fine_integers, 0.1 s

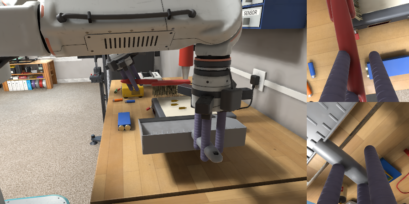R 755 -497 117, 1 -4 -100, 100 -2 1, 34. L 642 -34 127, 42 0 -91, 0 -100 0, 34. Camera 597 -852 357, 13 93 -34, 99 -14 -1
75540,-49657,11658,22221,21743,-357,3362,64163,-3353,12673,30673,45,6729,3369

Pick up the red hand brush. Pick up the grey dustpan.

75509,-49731,10894,22094,21939,-281,2414,63345,-4316,12770,30643,22,6854,2415
